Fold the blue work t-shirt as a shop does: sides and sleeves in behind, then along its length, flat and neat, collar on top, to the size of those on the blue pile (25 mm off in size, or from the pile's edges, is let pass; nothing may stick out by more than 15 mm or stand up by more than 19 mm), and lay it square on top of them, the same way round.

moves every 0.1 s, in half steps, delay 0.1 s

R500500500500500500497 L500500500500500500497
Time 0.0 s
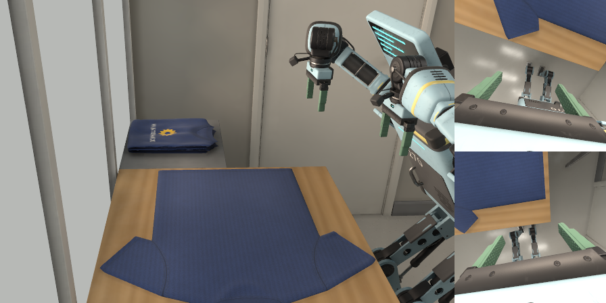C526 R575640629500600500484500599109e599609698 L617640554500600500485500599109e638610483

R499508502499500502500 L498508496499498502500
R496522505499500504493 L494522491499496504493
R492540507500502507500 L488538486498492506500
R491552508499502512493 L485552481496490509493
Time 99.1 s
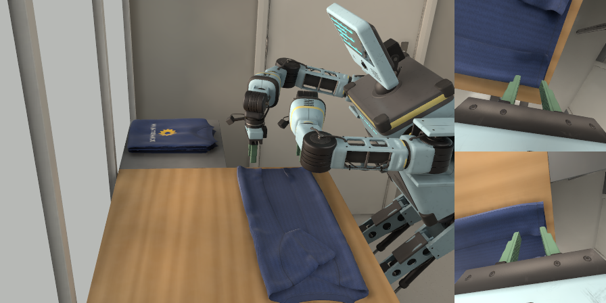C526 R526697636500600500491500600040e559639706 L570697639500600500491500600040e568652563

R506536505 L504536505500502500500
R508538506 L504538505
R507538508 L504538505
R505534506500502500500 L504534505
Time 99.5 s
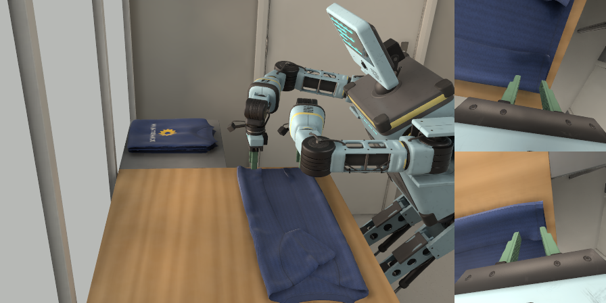C526 R528705637500600500492500600040e559643707 L571706641500600500492500600040e568657563

R505526504 L503528502
R503518502 L503520502
R502510501 L503510502500502500500
hold
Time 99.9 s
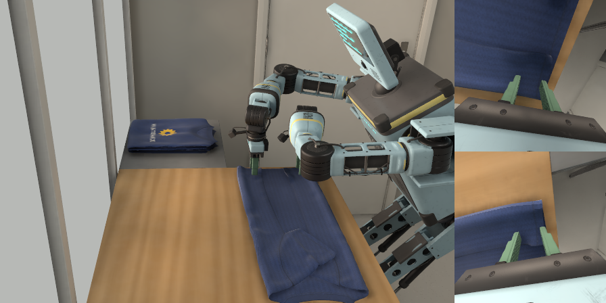C526 R528711638500600500493500600040e559645708 L572711641500600500492500600040e568660564

hold
hold
R500502500 L498502499
R500504500 L498504499
R500508500 L500506500
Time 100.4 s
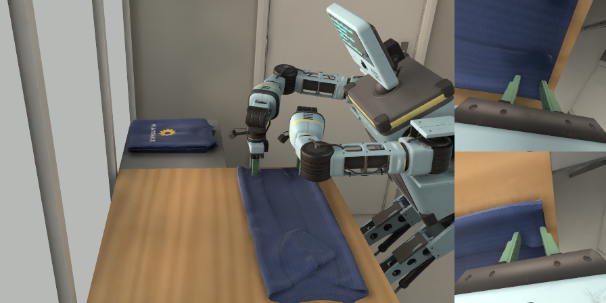C526 R528711638500600500493500600040e559646708 L572712641500600500493500600040e568660564

R500508500 L500506500
R500508500 L500506500
R500508500 L500508500
R500508500 L500508500
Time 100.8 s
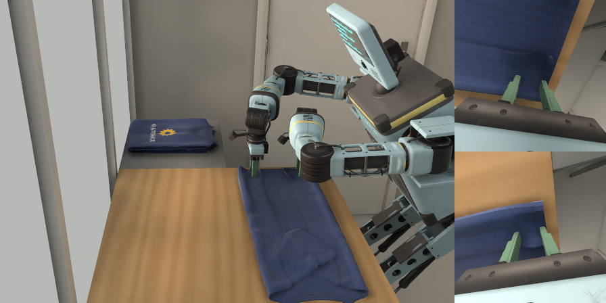C526 R528712638500600500493500600040e559646708 L572713641500600500493500600040e569661564

L500508500
hold
R500508500
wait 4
R501508498498500499495 L500506497498500499495
R500508497 L501506496
R500508497501500498496 L501506496500500500495
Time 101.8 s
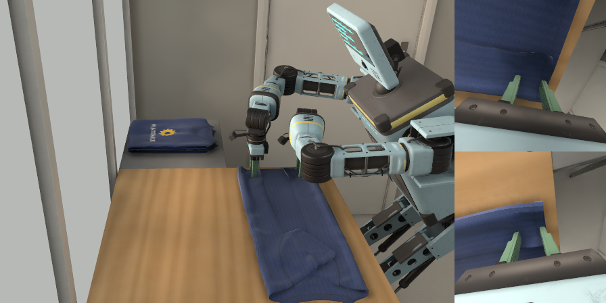C526 R528712638500600500493500600035e559647708 L572713641500600500493500600035e569661564

R501506496 L499508494
R501508496500500500496 L500508493498500499496
R502508494 L500506493
R501508496498500499495 L500506493498498499495
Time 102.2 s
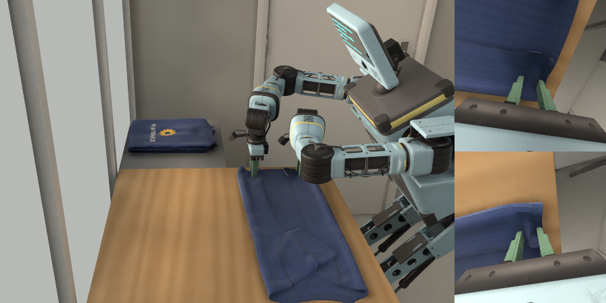C526 R528712637499600500493500600028e559646707 L572713640500600500493500600028e569661563

R500508493 L499508492
R500506493500500500496 L499508492498500499496
hold
R501508496501500498496 L500508493498500499495
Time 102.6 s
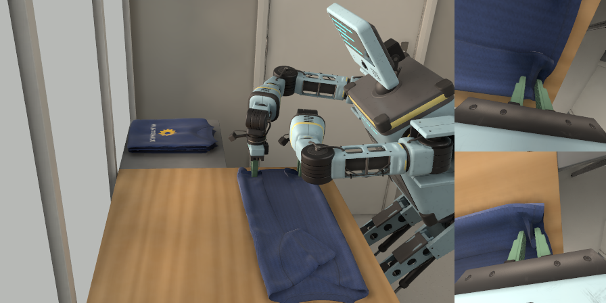C526 R528712636499600500493500600020e559647706 L572713639500600500493500600020e569661562

R502508494 L500508493
R500508493498500499492 L500508490500500500492
R500508493498500499492 L500506490499500502492
R500508493 L500508493
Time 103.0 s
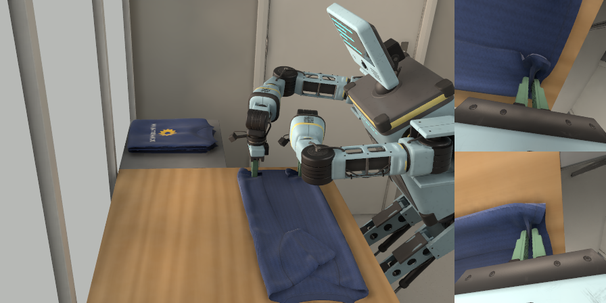C526 R528712635500600500493500600007e559647705 L572713638500600501493499600007e569661560

L499508494498500499500
hold
hold
R500506500
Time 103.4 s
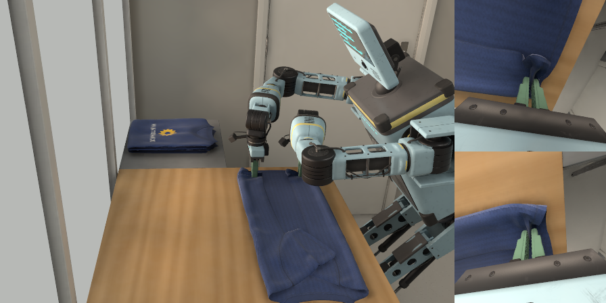C526 R529712634500600500493500600007e558647704 L572713638499600501493499600007e569661560

hold
R501508498500498500495
hold
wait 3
R501498498 L501498496
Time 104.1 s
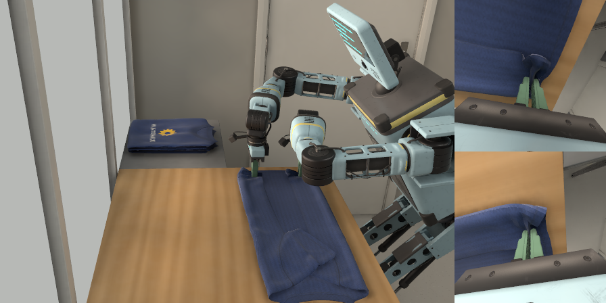C526 R529712634500600500492500600004e558647705 L572713638500600501493499600007e569661560

R500486497500500500500 L499486494497500500500
R500470497500502503500 L499470494
R500458497499502504500 L501458496499500502500
R499452494499500504500 L500452493498500503500
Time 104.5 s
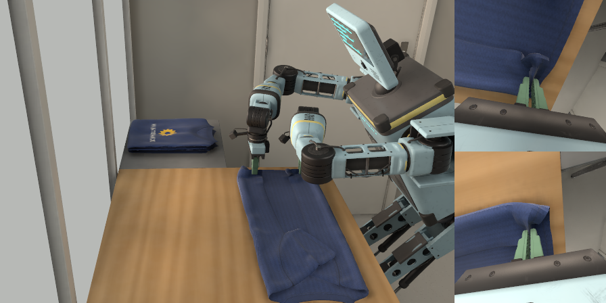C526 R529707634498600500493500600004e559644705 L572707637499600499493500600007e568658560

R500450493500500503500 L499450492
R500448490500500503500 L499448489500500503500
R500450487499500504500 L501450486500500503500
R501452483501500506500 L502450484499500504500e501462486
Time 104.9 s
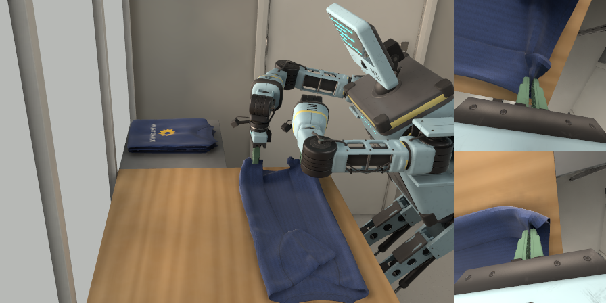C526 R529695631495600499493500600004e559638704 L572696634497600499493501600007e568652558

R500452480501500506500 L501452483e502452484
R501452478499500504500 L500452480500500503500e505446481
R501454478499500504500 L501454478e506454479
R499452474501500506500e504470478 L503454477499500502500e504460478
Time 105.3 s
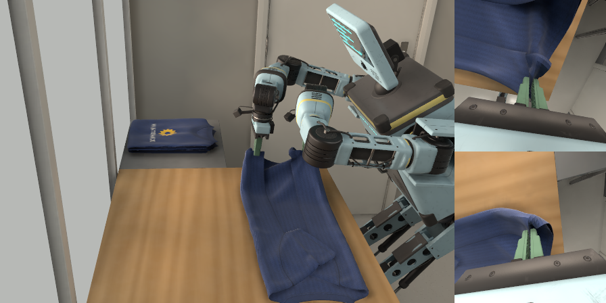C526 R529683626491600499493500600004e560633700 L572684629494600499493501600007e569641554

R501454473e505466474 L501454473498500503500e509456474
R500456470499500504500 L502456471500500503500e515446471
R500460470499500504500 L502460468500500503500
R500460467501500506500 L501460466
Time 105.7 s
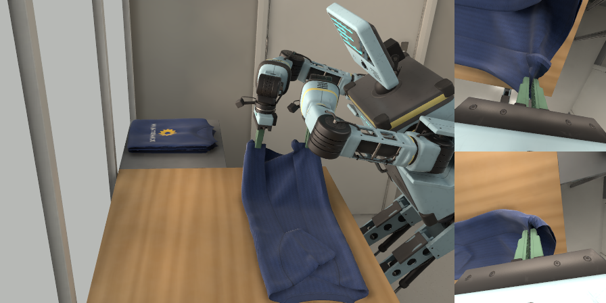C526 R529675621488599499493500600004e561627694 L573675624492600499493501600007e572631548

R501462466501500506500 L501460466500500503500
R502464461499500504500 L502462464499500504500e519464462
R502464461499500504500 L502464464e526450462
R502464461501500506500 L504466462499500502500
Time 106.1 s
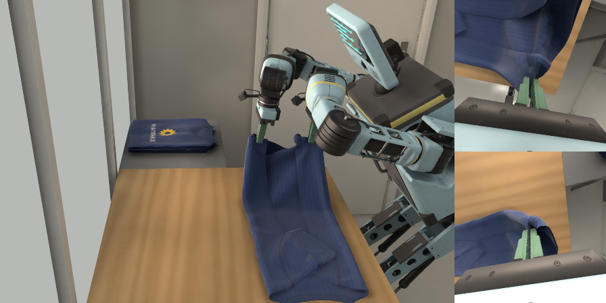C526 R530667612485599499493500600004e562622686 L573667616489599498493501600007e576624540

R502466461501500506500 L503466460499500502500
R502472461499500504500 L502470461500500503500
R501476463499500504500 L501474463500500503500
R500480470 L500482470
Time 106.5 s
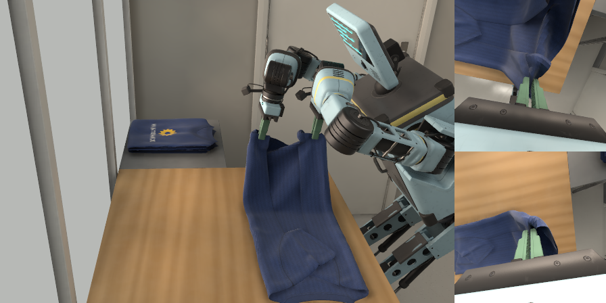C526 R530659603481598499493500600004e564619677 L574660606487599499493501600007e580621532

R501486478500500503500 L501488478499500502500
R500494490 L501494488
hold
hold
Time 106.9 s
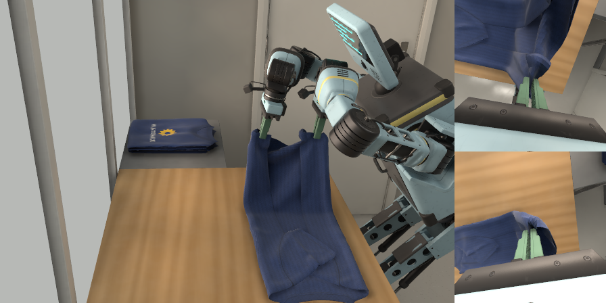C526 R531658601480598499493500600004e565618674 L574658604487599498493501600007e582621529

hold
hold
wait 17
B500502500
B500506500
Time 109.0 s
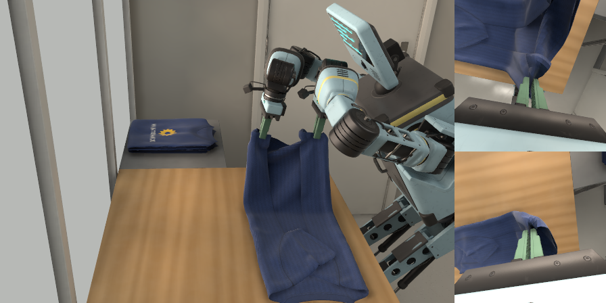C526 R531658601480598499493500600004e565618674 L574659604487599498493501600007e582621529

B500510500
R501500496 B500514500
B500518500
B500521500
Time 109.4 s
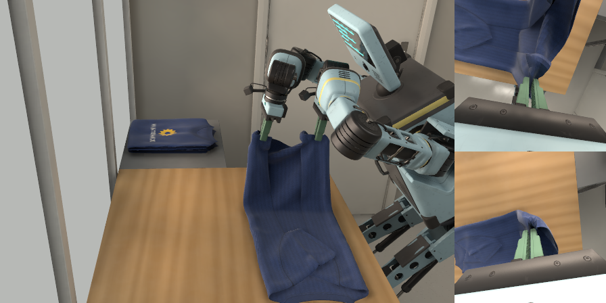C526 R531658595480598499493500600004e566618668 L575659598487599498493501600007e582621523

B501524500
B501528500
B500531500
B500533501
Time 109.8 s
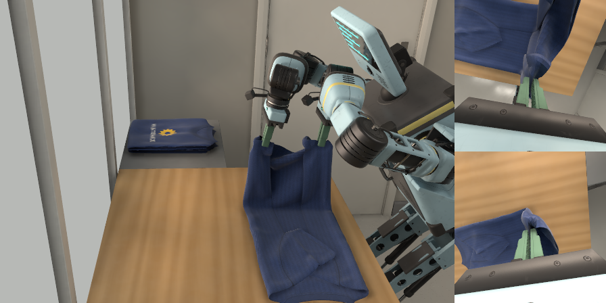C526 R532658583480598499493500600004e567618656 L575659586487599498493501600007e583621511

B500534501
B500535500
B501537500
B501538500
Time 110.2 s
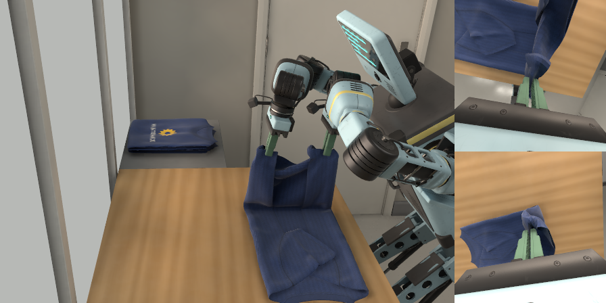C526 R533658565480598499492500600004e568618640 L577658568487599498493501600007e584621495

B500537500
B500537500
B500536500
B501535500
